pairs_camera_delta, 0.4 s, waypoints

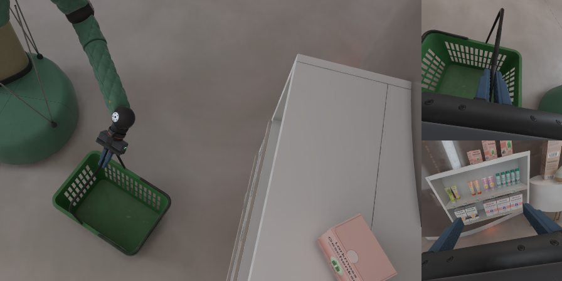R -677 56 1131, 92 39 1, -35 84 -42, 110. L -422 90 1899, -44 85 30, -85 -50 18, 9. Camera 2193, 6 -41 -91

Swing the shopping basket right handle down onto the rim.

R: position x=+0 y=+0 z=+0 rotation rx=-0.1 ry=+0.0 rz=+0.0 | L: position x=-69 y=-24 z=+49 rotation rx=-0.1 ry=-0.3 rz=-0.2 grip=-2
